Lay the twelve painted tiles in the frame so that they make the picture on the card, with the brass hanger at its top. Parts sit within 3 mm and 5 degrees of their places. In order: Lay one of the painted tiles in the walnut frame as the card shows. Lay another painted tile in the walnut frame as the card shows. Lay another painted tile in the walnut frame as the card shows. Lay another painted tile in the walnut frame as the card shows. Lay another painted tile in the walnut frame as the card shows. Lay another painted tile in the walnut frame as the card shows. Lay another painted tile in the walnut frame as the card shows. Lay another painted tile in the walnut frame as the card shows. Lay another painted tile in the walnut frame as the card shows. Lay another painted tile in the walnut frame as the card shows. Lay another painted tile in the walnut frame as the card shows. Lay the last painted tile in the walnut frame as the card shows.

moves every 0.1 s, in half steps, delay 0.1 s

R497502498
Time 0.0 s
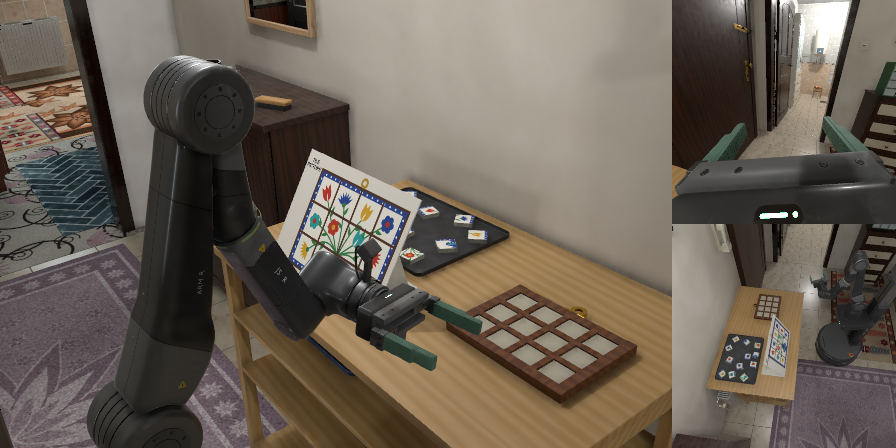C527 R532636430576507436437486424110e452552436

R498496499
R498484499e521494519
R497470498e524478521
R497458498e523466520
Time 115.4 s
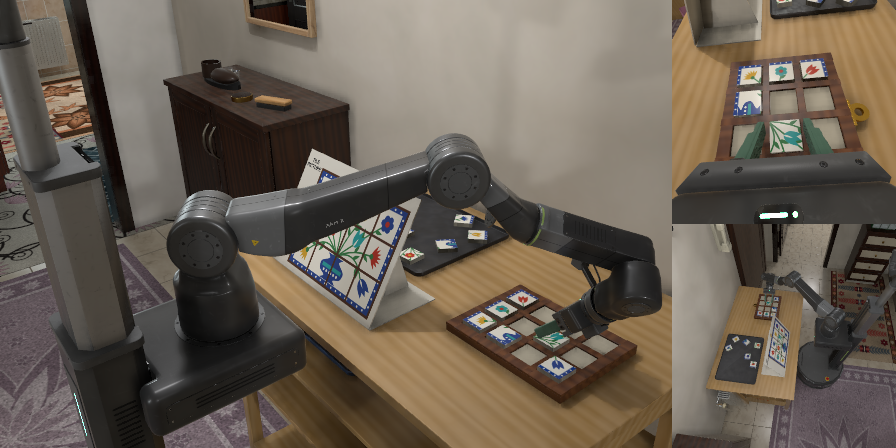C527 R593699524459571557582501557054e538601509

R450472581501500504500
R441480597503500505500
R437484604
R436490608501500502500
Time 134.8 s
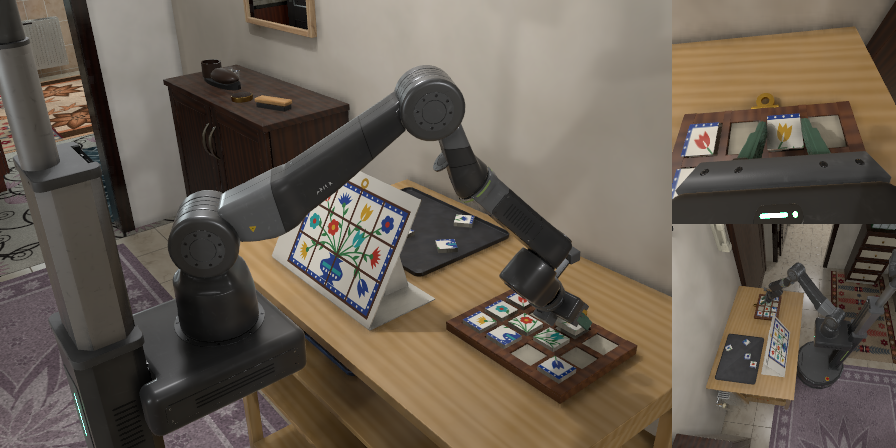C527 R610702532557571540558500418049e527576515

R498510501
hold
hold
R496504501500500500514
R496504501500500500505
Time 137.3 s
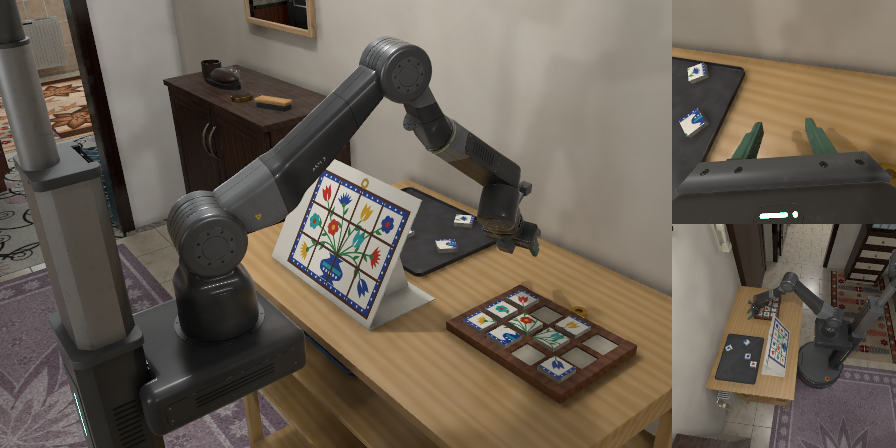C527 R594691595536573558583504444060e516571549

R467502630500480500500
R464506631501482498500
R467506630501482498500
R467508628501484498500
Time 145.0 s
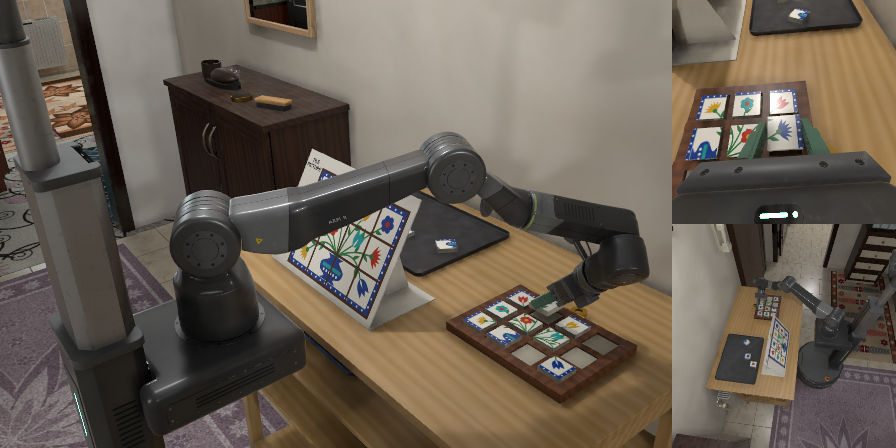C527 R598700547459571557581500558049e538607521

R496516499500500500500
R496514501
R495510503
R495506503
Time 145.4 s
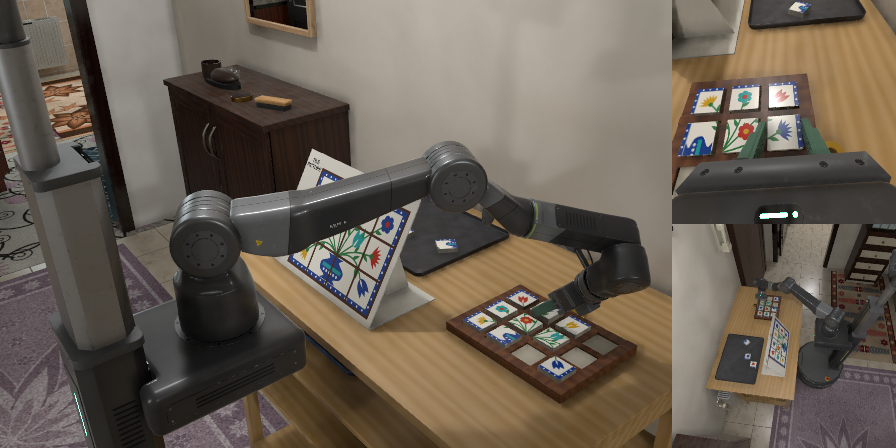C527 R598704546458571557581501558049e539611521

hold
hold
R495502503500500500514
R495502503500500500505
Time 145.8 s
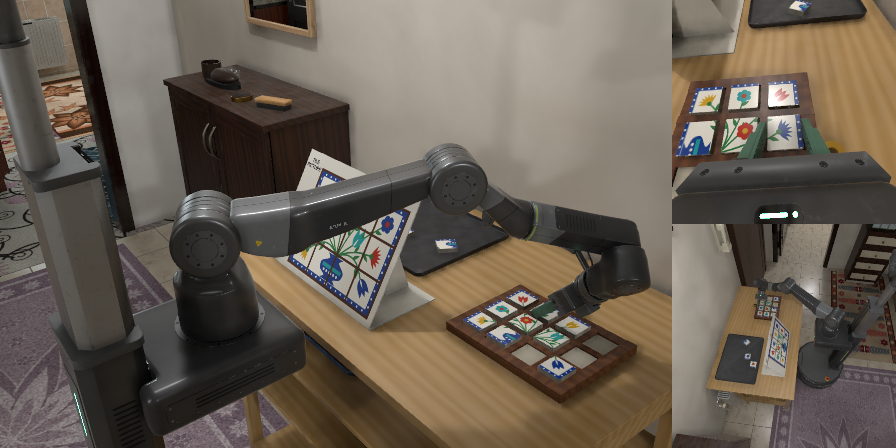C527 R598704546458570557581501558049e539612521

hold
hold
hold
hold
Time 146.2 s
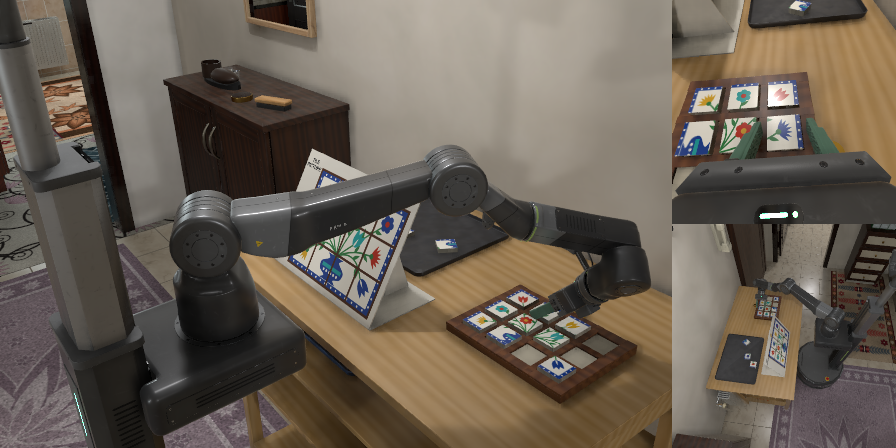C527 R598704546458570557581501558063e539612521

hold
hold
hold
hold
R496496501
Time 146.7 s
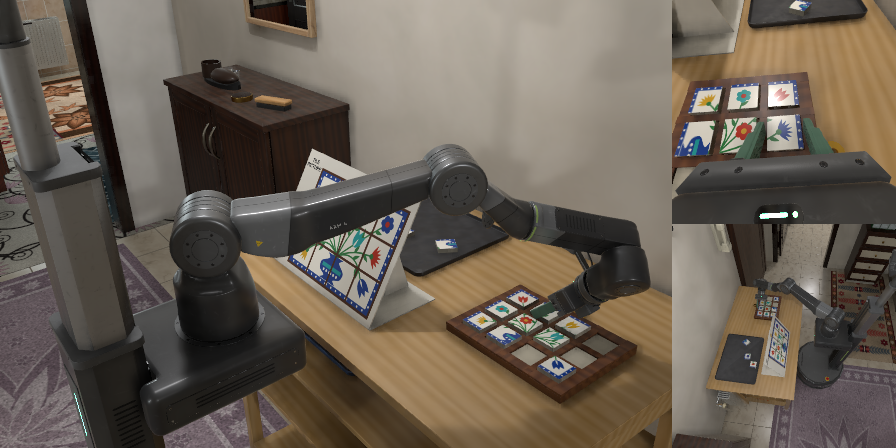C527 R598704546458570557581501558054e539612521

R496488501
R496478501
R495468503
R488464513
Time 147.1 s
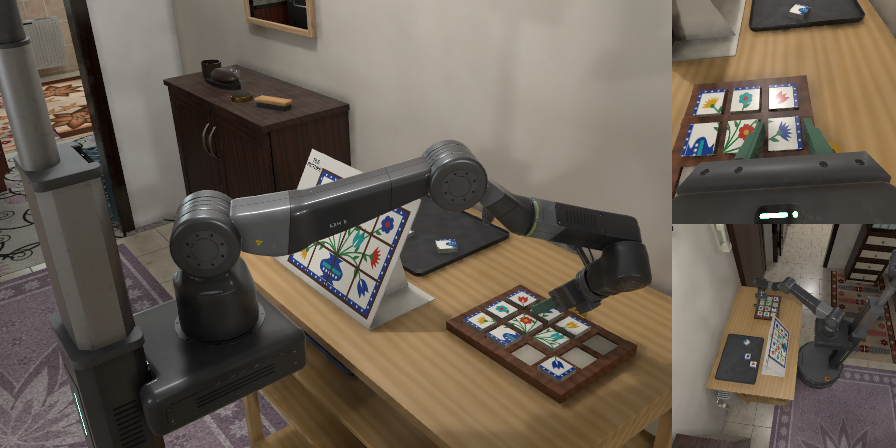C527 R598701546458570557581501558054e539610521

R475462534
R461466559499500502506
R449474579498500506500
R440482593498498506500
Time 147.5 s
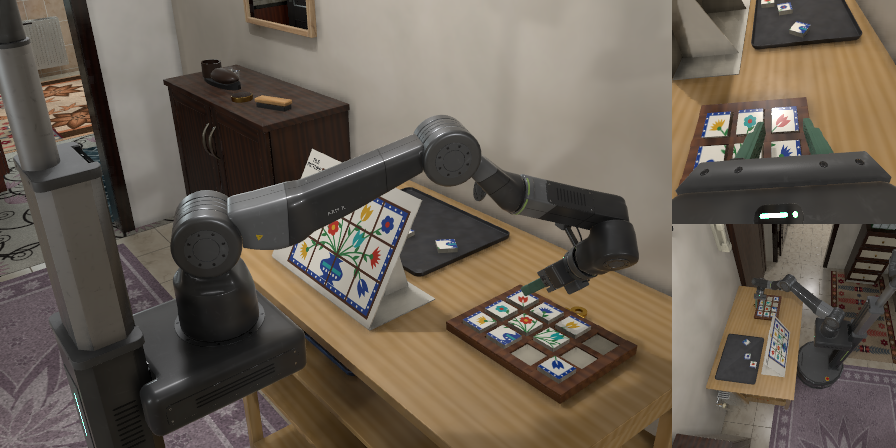C527 R592694555457570557581502558054e536600525

R434486601498498506500
R431488604
R431492604499498504500
R433494605
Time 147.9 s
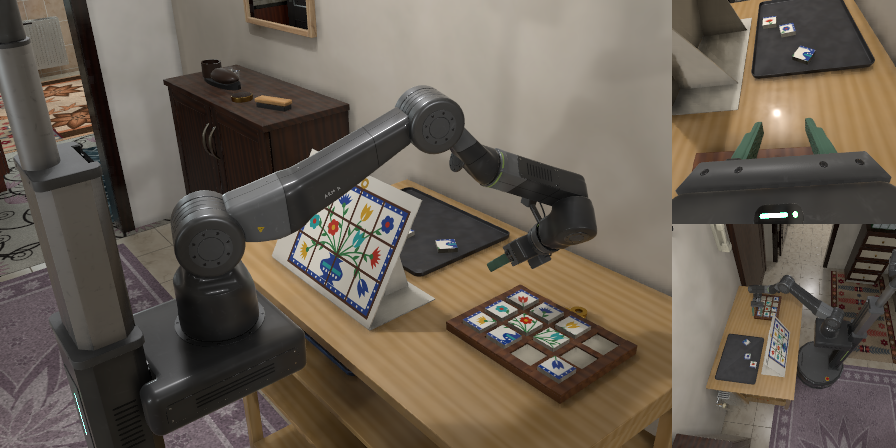C527 R577690579454569556580506559060e529589540

R433498605499496502500
R433498605500496500500
R433500605501496498500
R433502605
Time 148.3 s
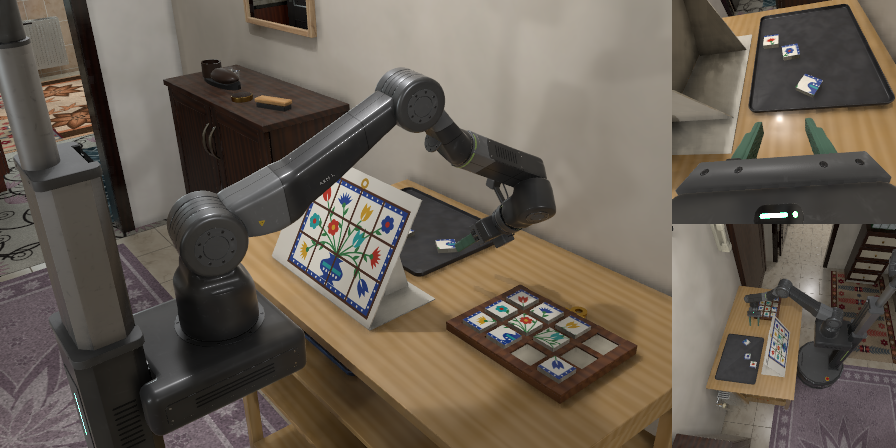C527 R562690601452569554579506561060e521584554

R433506605501498498500
R434508605501496496500
R434510605501496496500
R435514604501498496500
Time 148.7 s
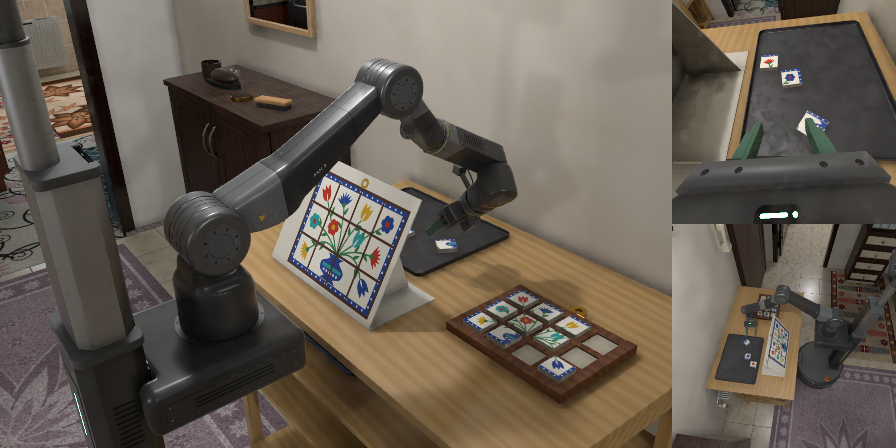C527 R550691621452570553577505563060e515583564

R435516604502498494500
R439520598504498495500
R444524589
R456528570502500499500
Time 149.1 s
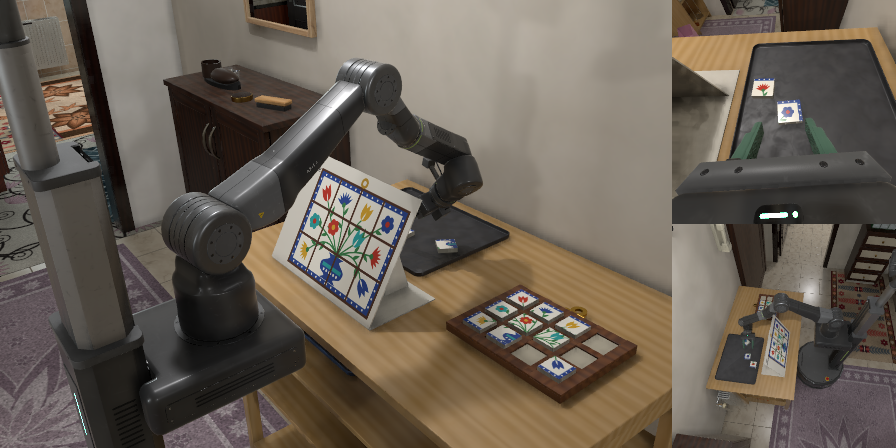C527 R536695642454571553576501565060e506586577

R468530551
R480526532501500498500
R489520515
R494512505
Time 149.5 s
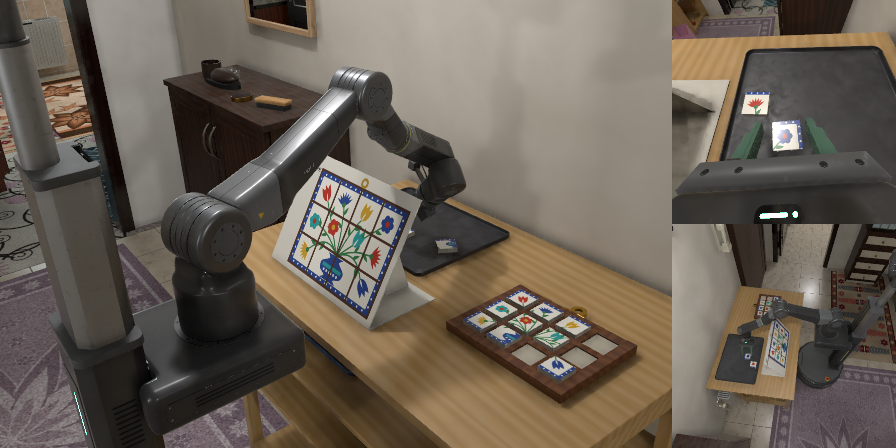C527 R530701652454571554576500565060e502592584

hold
hold
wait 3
R501518502
R503534503
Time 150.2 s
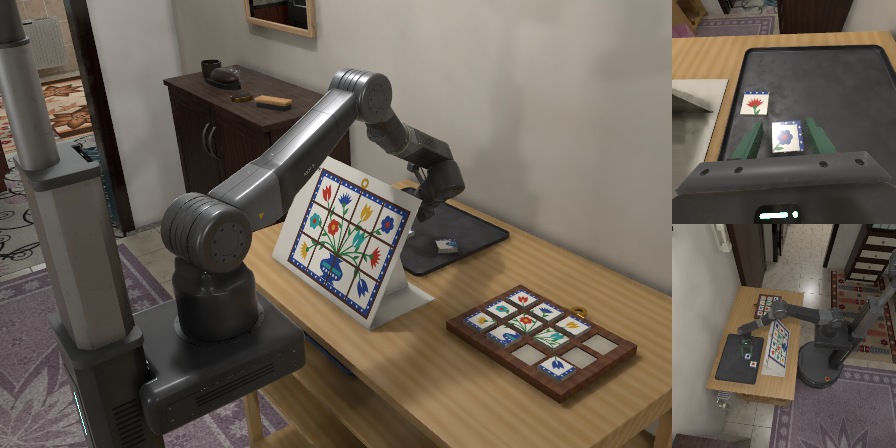C527 R530701652454571554576500565060e502594585

R501534502
R500520500
R498512499
R498508501
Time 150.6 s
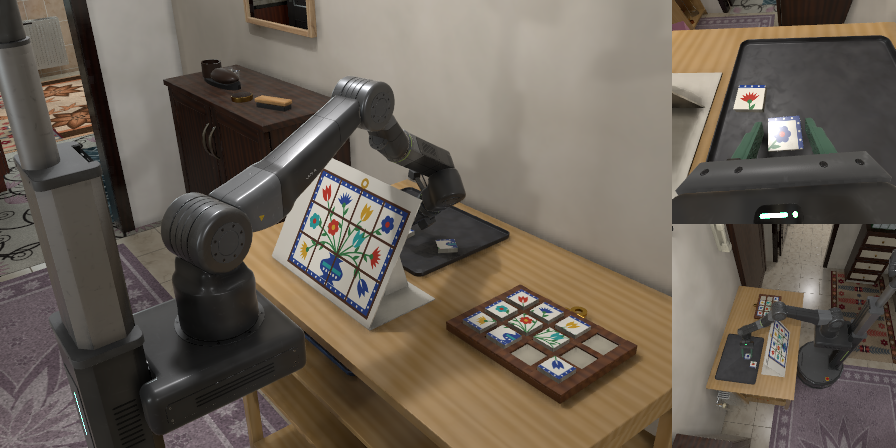C527 R531707652454571554576500565060e503598585

R498506501
hold
R498502499500500500460
R499500502500500500460
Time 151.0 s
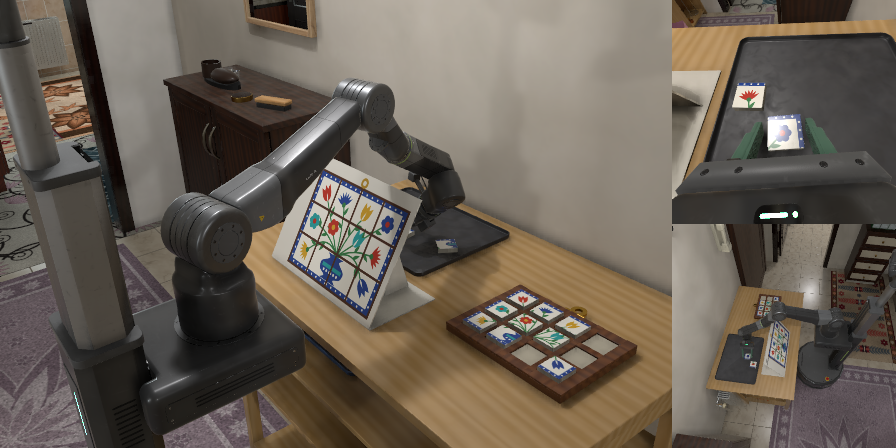C527 R530708652454571554576500565060e503598585

R499500502500500500460
hold
hold
R498502499500500500460
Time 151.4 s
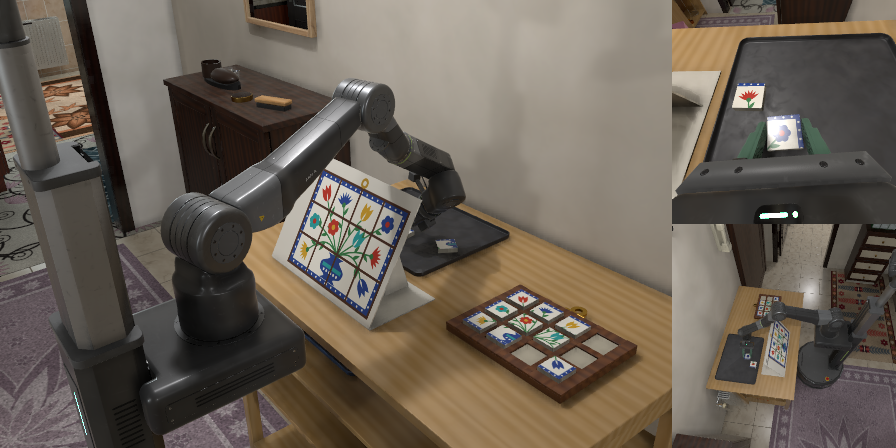C527 R531708653454570554576500565049e504598585

R498502499500500500490
R498502501500500500490
R498502501500500500490
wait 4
R498496501
R498486501
R499474502
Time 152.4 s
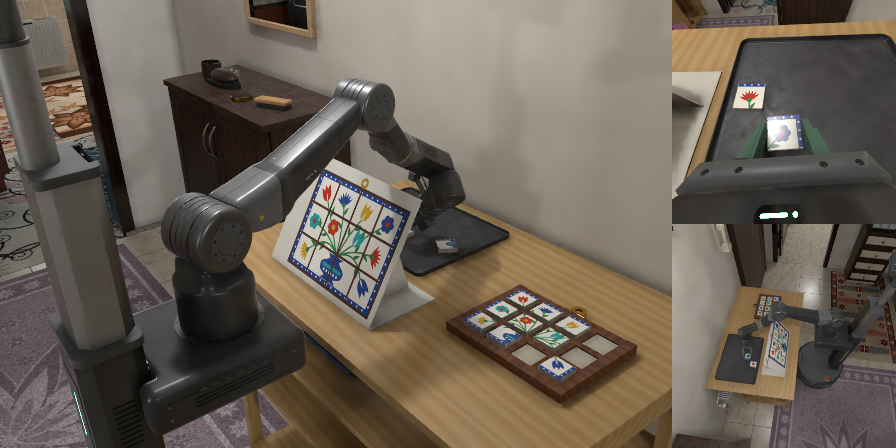C527 R530706653454570554576500565049e503597585

R501466496
R510462480498506499500
R525460459498514501500
R543464436497524503500
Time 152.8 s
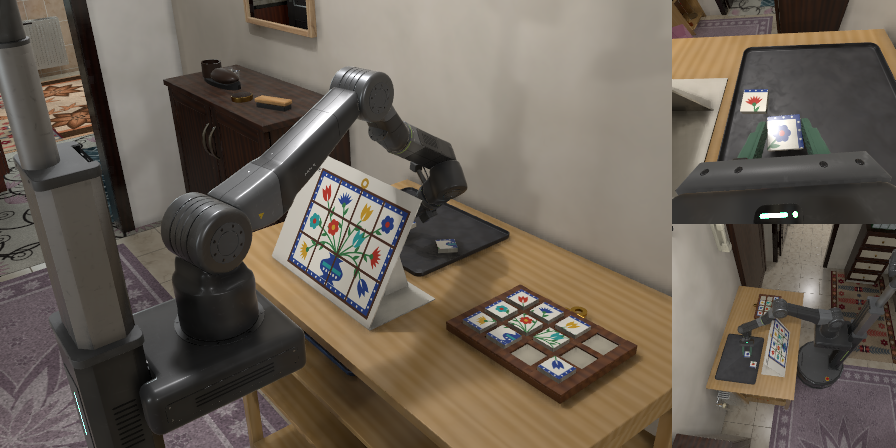C527 R533698648457571556579501561049e503589581

R555472416496530505500
R563480404494536505500
R564486398494538505500
R567488397494540505500
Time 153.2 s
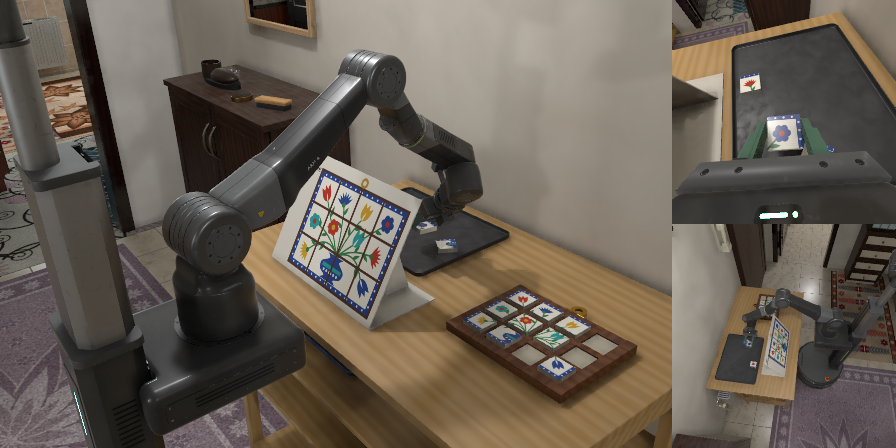C527 R547693629470571563592505538049e509578568

R567490395495540503500
R567494395495540503500
R567496395498540501500
R570496394498540501500
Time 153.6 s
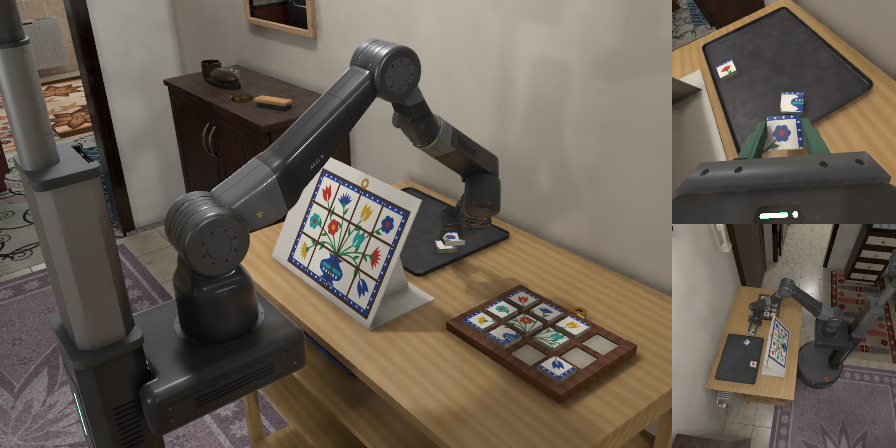C527 R562691606488572568599508509049e514572553

R570498394498540501500
R570498394498540499500
R568500393499540498500
R568502393499540498500
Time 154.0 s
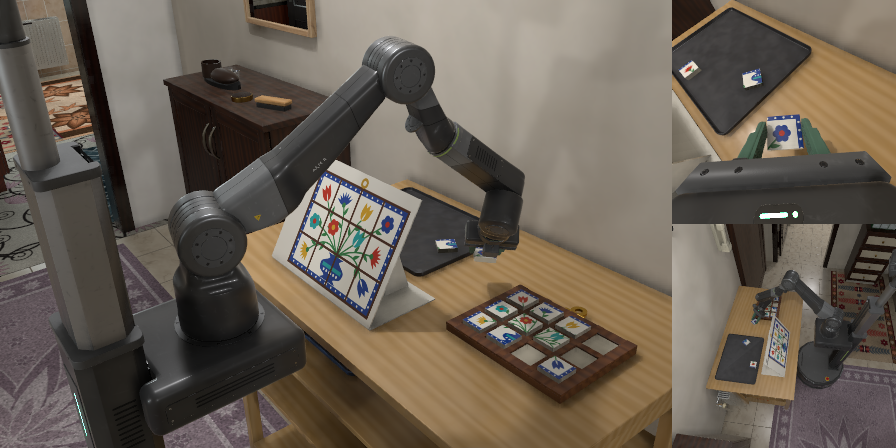C527 R576691586506573568598509483049e517569542

R568502393497538497500
R569502391497538497500
R569504391499538496500
R569506391500538494500
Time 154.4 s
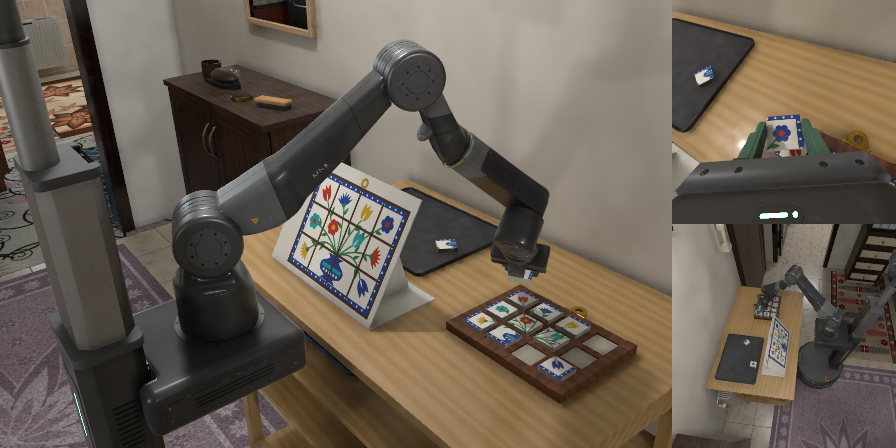C527 R592691562526574562589506455049e521568529

R569508391500538494500
R567510391500538494500
R564512392498536493500
R559512401498532493500
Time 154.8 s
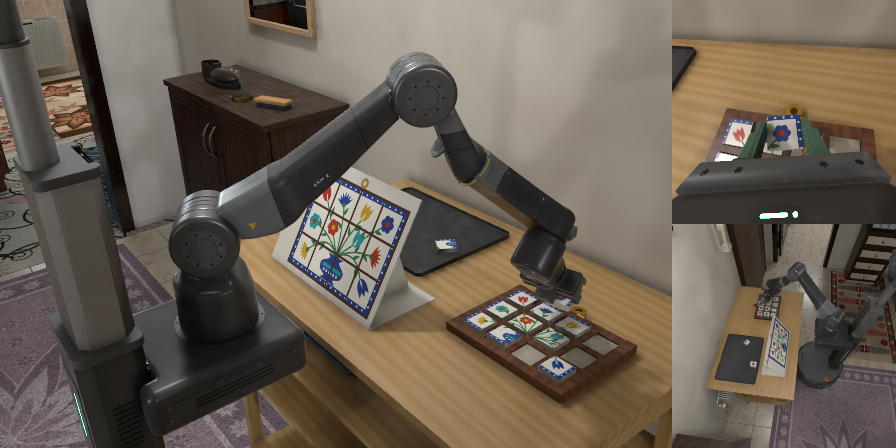C527 R609694536547572551572502430049e525572515

R552516413500528494500
R539518433500522494500
R527518452499516496500
R514516475
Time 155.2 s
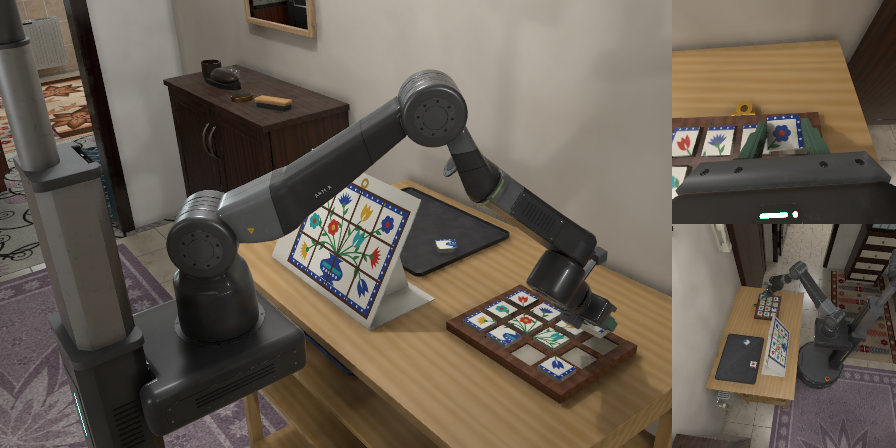C527 R619697520557570542559500419049e528577508

R505512491500504500500
R498508499
hold
hold
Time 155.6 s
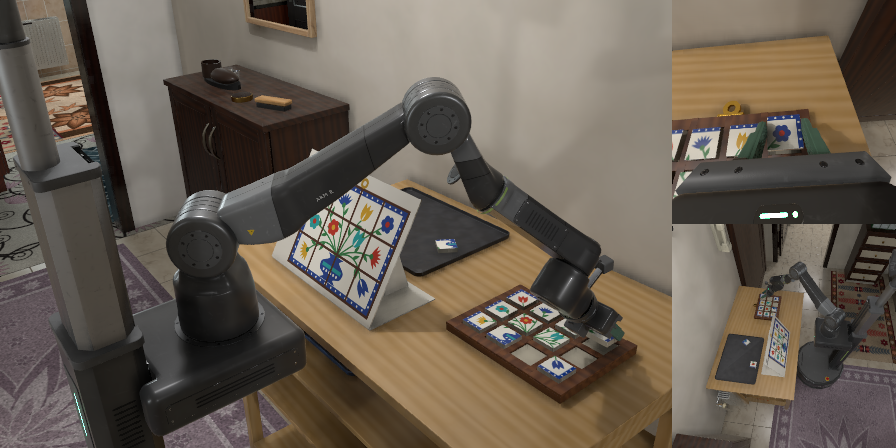C527 R620699519558571541557500418049e529579507

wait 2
R495508503
R491518503
R491522501
R495518503
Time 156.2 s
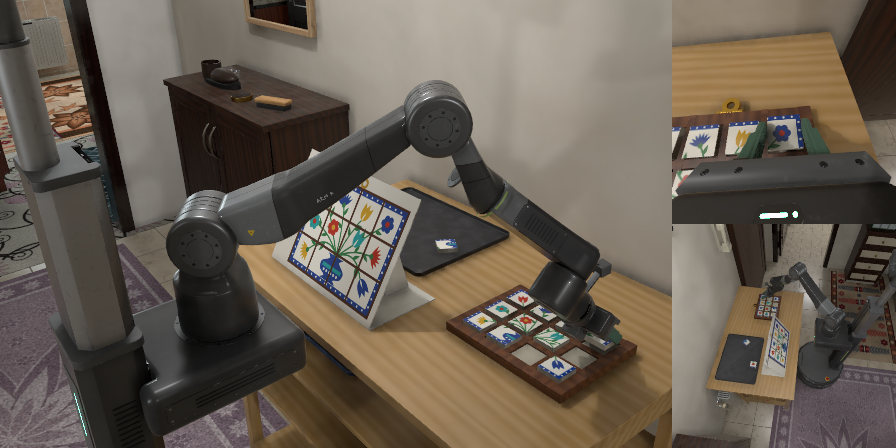C527 R619702519558571541557500418049e530580507

R498514501
R496510501
R496506501
hold
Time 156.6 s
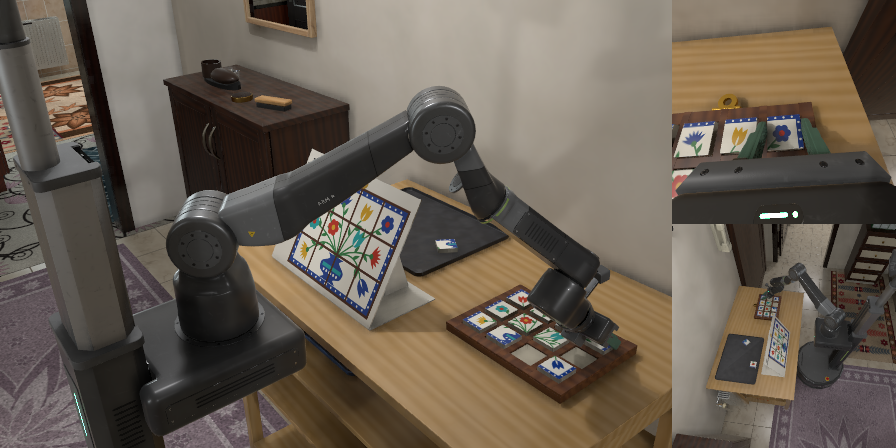C527 R619704519558570541558500418049e531582507

hold
R497502503500500500515
R497502503500500500505
hold
hold
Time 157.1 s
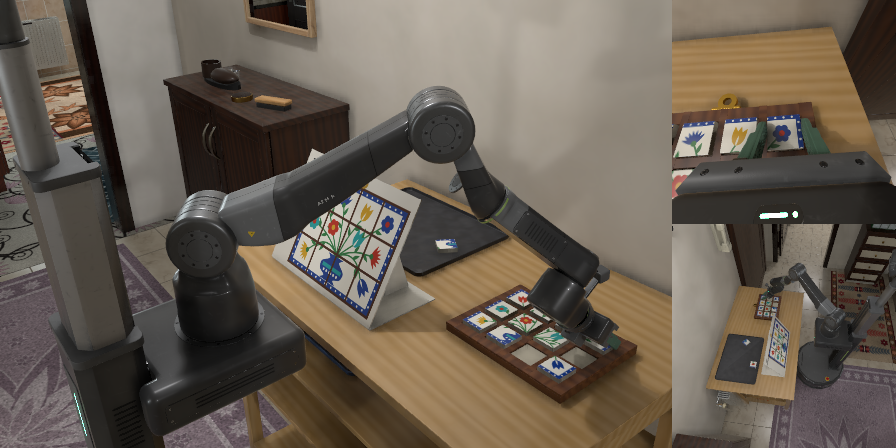C527 R619704519558571541558500418049e531582507

hold
hold
R496494501
R496488501
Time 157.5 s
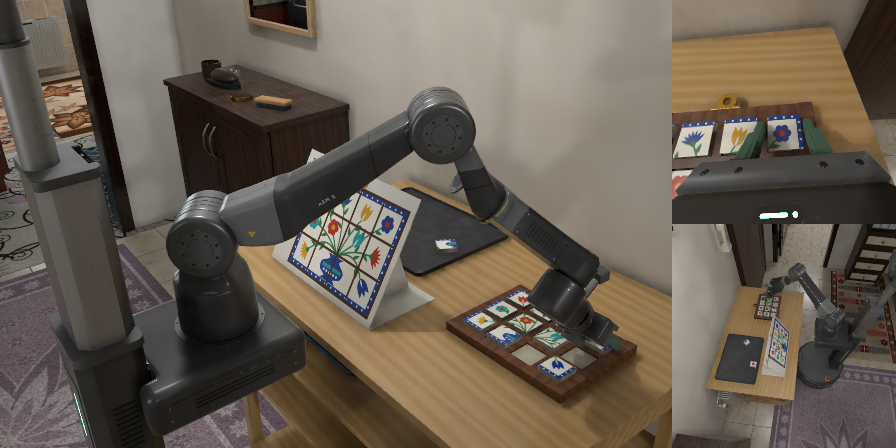C527 R619705519558571541558500418054e531582507

R496480501
R498470501
R492462514501496498500
R481460536500492500500
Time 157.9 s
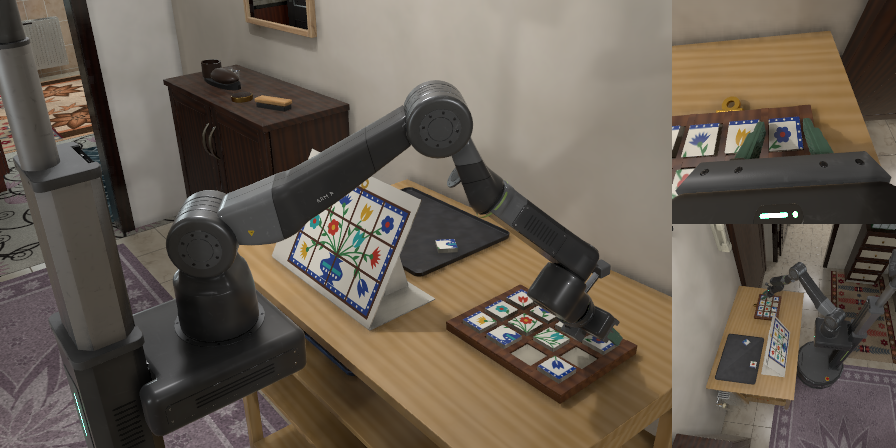C527 R619699519558571541558500418054e528577508

R466468563499486502506
R457474587499480502500
R448482601499478502500
R443488610499476504500
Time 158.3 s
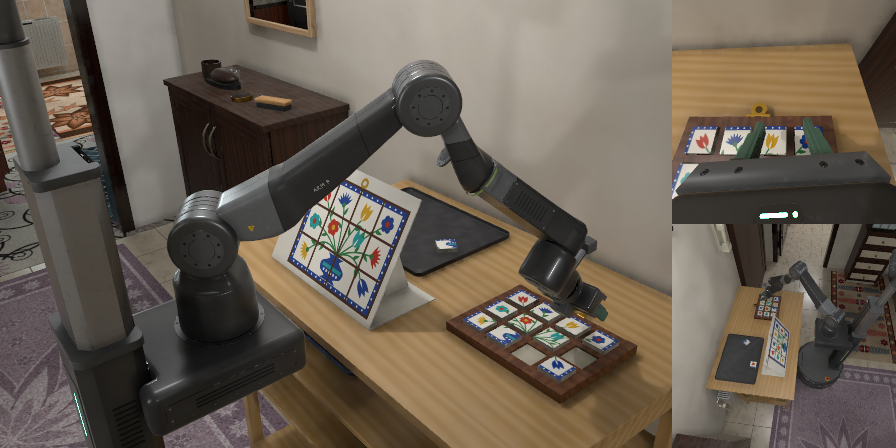C527 R613693531553571546565500424055e525572513

R442492614499474504500
R440494614499472504500
R440496614499472504500
R440496614499472502500
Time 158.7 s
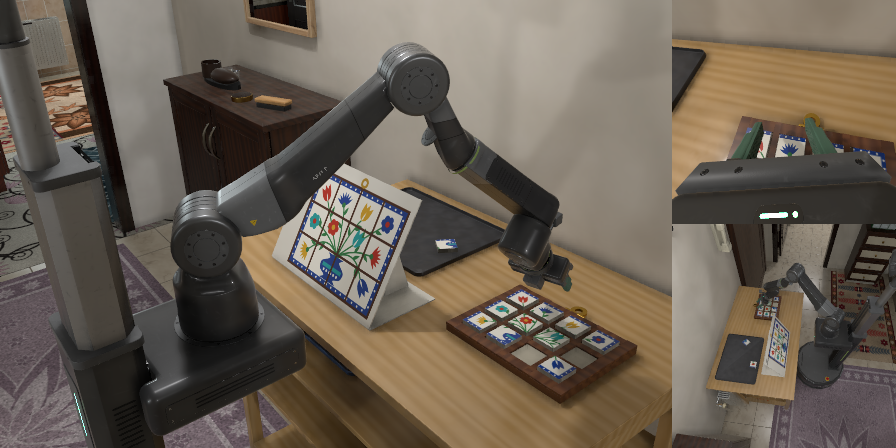C527 R599691557540573555580501440060e520567529

R440498614499470502500
R440502614499470502500
R440504614500472500500
R440504614500472500500
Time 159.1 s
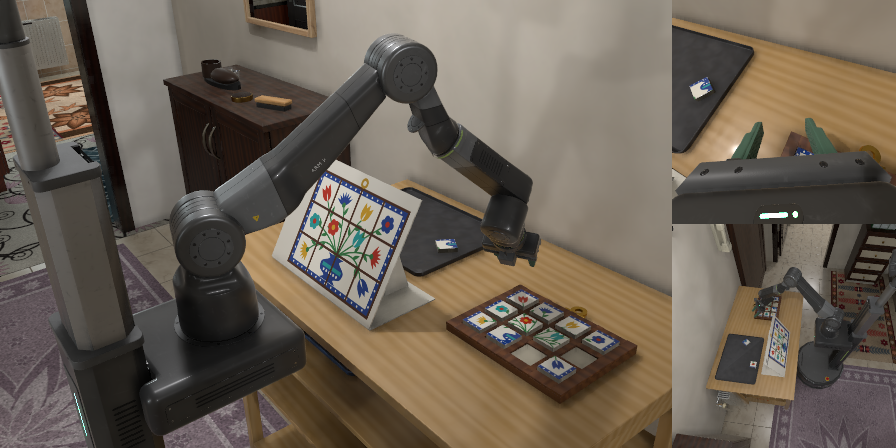C527 R586691581526574562591502459060e516567542

R441506612500472500500
R441508612501472498500
R442512610501472498500
R442516610501472498500
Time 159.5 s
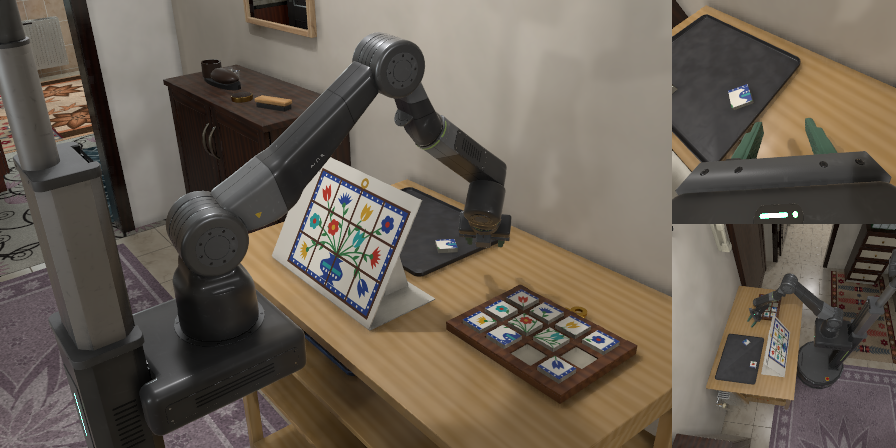C527 R574692605514574566598501478060e512570555

R443520604501474498500
R449522593501476498500
R461526574501480498500
R471528554501486498500
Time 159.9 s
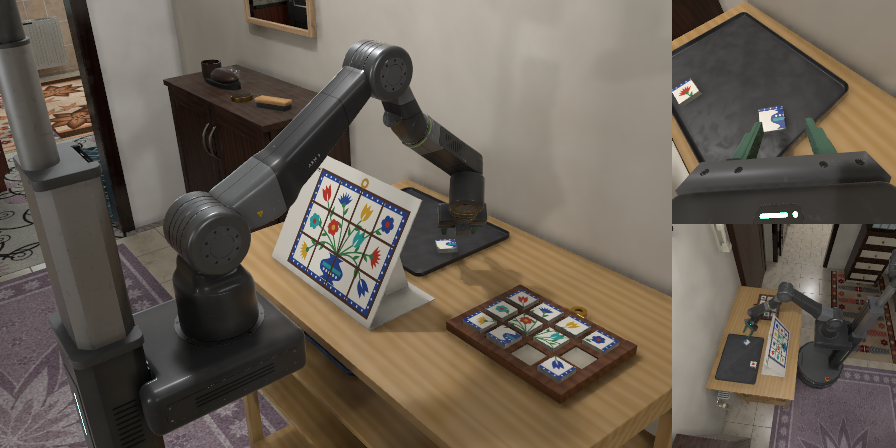C527 R564696624503574567600500495060e509575565

R479526533500492500500
R489520515
R496512505
hold
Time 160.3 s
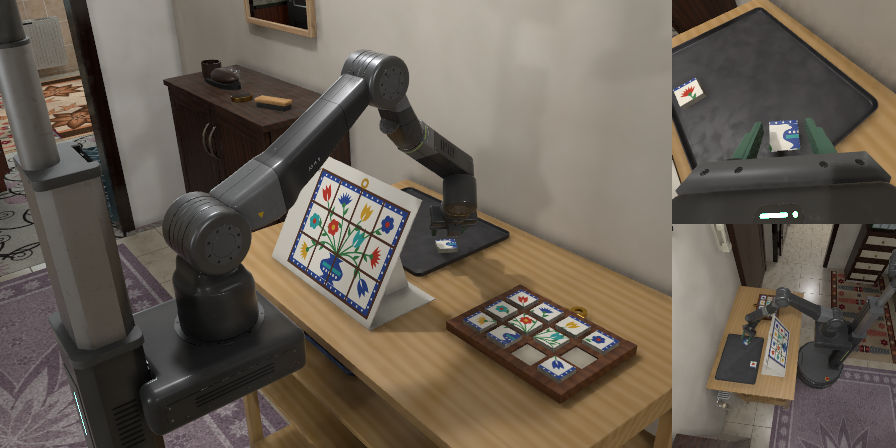C527 R559701632498574567600500502060e509581570

R498502501
hold
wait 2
R496518501
R494534500
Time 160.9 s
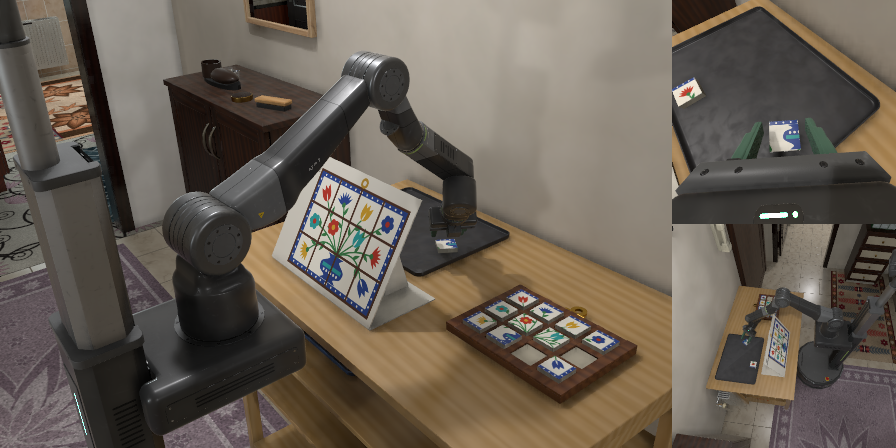C527 R559702632499574567600500502060e509582570

R494532498
R498518499
R498512499
R498510501
